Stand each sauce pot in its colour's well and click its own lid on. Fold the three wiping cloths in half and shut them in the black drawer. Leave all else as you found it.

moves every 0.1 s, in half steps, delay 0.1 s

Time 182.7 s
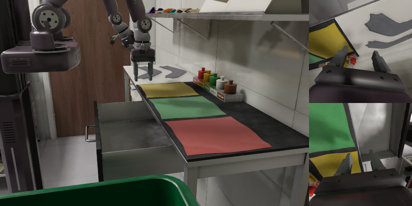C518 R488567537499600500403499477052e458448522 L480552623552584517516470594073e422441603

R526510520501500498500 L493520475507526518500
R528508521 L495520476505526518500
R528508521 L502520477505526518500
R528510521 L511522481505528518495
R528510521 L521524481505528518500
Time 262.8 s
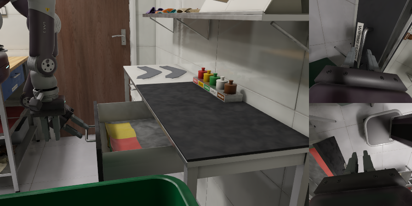C518 R422591439500600500403500477020e422463439 L434610494575564517562423515032e409506484

L512510503
hold
hold
hold
L498498499502500501467
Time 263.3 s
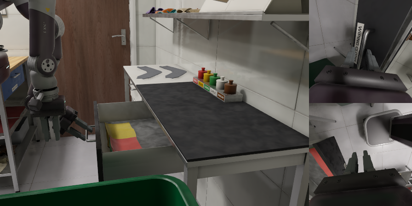C518 R422591439500600500403500477020e422463439 L436612495575564517562423515032e411508485

hold
hold
hold
hold
hold
L504502500503502499500
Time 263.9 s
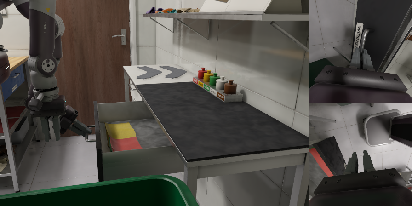C518 R422591439500600500403500477020e422463439 L436611495575564518562423515010e411508485

L514502502502502496500
L532500506502502495500
L546500509504502491500
L556500512505502489500
L561500511505502489500
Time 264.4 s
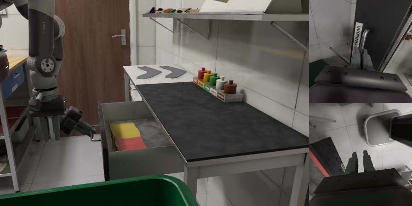C518 R421591439500600500403500477020e422463439 L443611497578559518558419514010e412509486

L561500511505502489500
L559500511504502486500
L560500509504502486500
L560500509505502489500
L560500509505502489500
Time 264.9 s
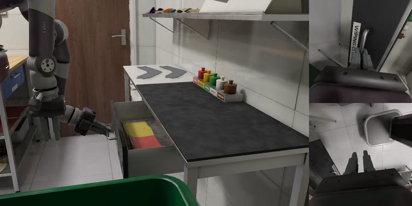C518 R421591439500600500403500477020e422463439 L458611500585550520548413512010e413513488

L560500509505502489500
L560500509503504488500
L560498507503504488500
L560498507505502489500
L558498506505502489500
